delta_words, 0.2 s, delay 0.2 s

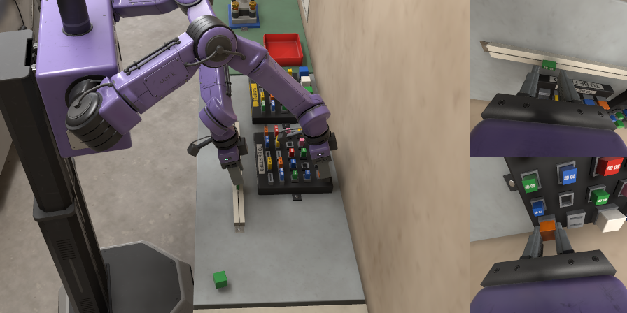R 233 1063 1038, 25 97 1, -3 0 100, 27. L -1 1062 1021, 22 97 0, -3 0 100, 39. Base. Camera 1987, -1 70 72, 100 1 0

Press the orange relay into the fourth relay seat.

R up 1 open 15 L left 1 down 11 near 1 tipaway 0 B500500500
